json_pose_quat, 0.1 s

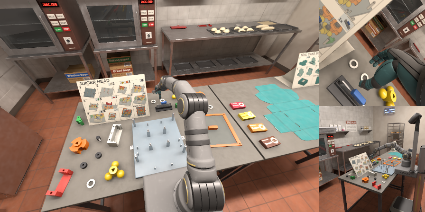R 676 16 113, -1 0 -100, 99 15 -1, 52, tips 13 7 105, 18 72 106, 3 72 105. Base. Head -12 47. Camera 18 143 714, 67 -14 -73, -20 -98 0
{"arm": {"position": [0.676, 0.016, 0.113], "rotation": [0.005, -0.651, -0.759, 0.001], "gripper": 0.052, "thumb": [0.013, 0.007, 0.105], "index": [0.018, 0.072, 0.106], "middle": [0.003, 0.072, 0.105]}, "base": [0.000, 0.000, 0.000], "head": [-0.202, 0.819]}

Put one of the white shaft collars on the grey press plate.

{"arm": {"position": [0.716, 0.043, 0.064], "rotation": [0.001, -0.645, -0.764, -0.001], "thumb": [0.013, 0.006, 0.105]}}
